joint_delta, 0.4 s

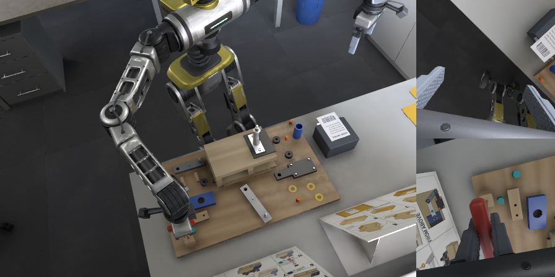R joints 90 57 -92 58 -93 90 112, 511 -493 199, -2 -7 -100, -93 36 0, 16. L joints 134 63 -127 97 108 -90 37, 431 363 310, 1 0 -100, 17 -99 0, 110. Torso joints 440. Base. Camera 833 -533 1109, -47 27 -84, 62 78 -10

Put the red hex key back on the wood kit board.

R446493497489501443500495 B500500500
